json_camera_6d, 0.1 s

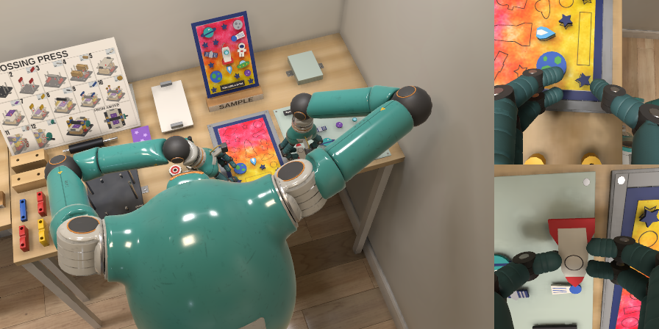R 162 -35 1592, 5 51 86, -96 26 -11, 21, tips 0 -22 129, 12 16 130, -12 16 131. L -46 24 1543, 60 27 76, 28 81 -51, 26, tips 0 22 145, 12 -21 146, -12 -21 147. Base. Camera 1381, -4 -52 -85
{"right": {"position": [0.162, -0.035, 1.592], "rotation": [0.277, 0.817, -0.506, -0.960, 0.260, -0.105], "gripper": 0.021, "thumb": [0.000, -0.022, 0.129], "index": [0.012, 0.016, 0.130], "middle": [-0.012, 0.016, 0.131]}, "left": {"position": [-0.046, 0.024, 1.543], "rotation": [0.754, -0.515, -0.408, 0.277, 0.812, -0.513], "gripper": 0.026, "thumb": [0.000, 0.022, 0.145], "index": [0.012, -0.021, 0.146], "middle": [-0.012, -0.021, 0.147]}, "base": [0.000, 0.000, 0.000]}

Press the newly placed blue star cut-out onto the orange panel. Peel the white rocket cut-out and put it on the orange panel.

{"right": {"position": [0.118, -0.052, 1.593], "rotation": [0.277, 0.815, -0.510, -0.960, 0.260, -0.105], "gripper": 0.006, "thumb": [0.000, -0.018, 0.128], "index": [0.012, 0.013, 0.129], "middle": [-0.012, 0.012, 0.129]}, "left": {"position": [-0.083, -0.008, 1.554], "rotation": [0.754, -0.516, -0.408, 0.277, 0.811, -0.515], "gripper": 0.026, "thumb": [0.000, 0.022, 0.145], "index": [0.012, -0.021, 0.146], "middle": [-0.012, -0.022, 0.147]}, "base": [0.000, 0.000, 0.000]}
